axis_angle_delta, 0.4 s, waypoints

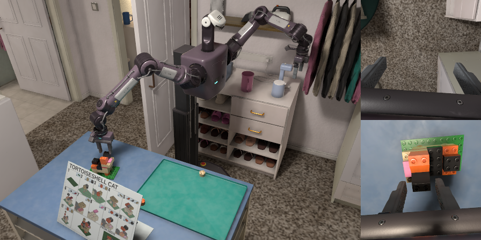R -176 -679 985, 0 1 -100, -92 -39 -1, 46. L 491 322 1198, 0 0 -100, 0 100 0, 110. Base. Camera 882 -1459 2036, -48 67 -57, 82 57 -3

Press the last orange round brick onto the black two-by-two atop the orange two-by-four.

right position: 3.7 -0.8 1.9; rotation: 0.01 0.10 -1.00 2.0
left position: 0.0 0.0 0.0
base: 0.0 0.0 0.0
